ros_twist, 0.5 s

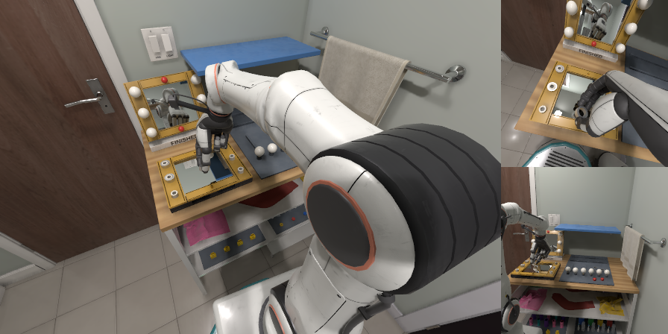R 523 111 116, -31 26 -91, 94 -4 -33, 26, tips 20 42 176, 33 89 177, 9 90 177, -15 61 79, -31 59 72. Base. Head -20 45. Camera 17 129 584, 67 -24 -71, -34 -94 0

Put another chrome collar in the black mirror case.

twist: {linear: {x: -0.008, y: 0.079, z: -0.005}, angular: {x: -0.02, y: -0.24, z: 0.68}}
gripper: {position: 0.011}
thumb: {thumb_x: 0.000, thumb_y: 0.000, thumb_z: 0.000}
index: {index_x: 0.000, index_y: 0.000, index_z: 0.000}
middle: {middle_x: 0.000, middle_y: 0.000, middle_z: 0.000}
ring: {ring_x: 0.000, ring_y: 0.000, ring_z: 0.000}
little: {little_x: 0.000, little_y: 0.000, little_z: 0.000}
cmd_vel: {linear: {x: 0.000, y: 0.000}, angular: {z: 0.000}}
head: {pan: 0.00, tilt: 0.00}
